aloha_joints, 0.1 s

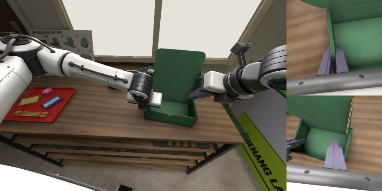R joints 108 49 -101 123 76 -61 74, 493 -105 150, 49 30 -82, 17 -95 -24, 0. L joints 96 28 -106 114 62 -76 94, 489 83 32, 45 1 -89, 3 -100 0, 9. Torso joints 269. Base. Camera 149 19 460, 69 17 -71, 24 -97 0
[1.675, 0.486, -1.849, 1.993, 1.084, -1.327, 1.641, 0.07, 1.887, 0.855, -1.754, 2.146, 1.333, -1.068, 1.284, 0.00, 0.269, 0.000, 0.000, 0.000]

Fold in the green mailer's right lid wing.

[1.675, 0.486, -1.849, 1.992, 1.084, -1.327, 1.640, 0.27, 1.887, 0.853, -1.754, 2.144, 1.335, -1.070, 1.283, 0.00, 0.269, 0.000, 0.000, 0.000]
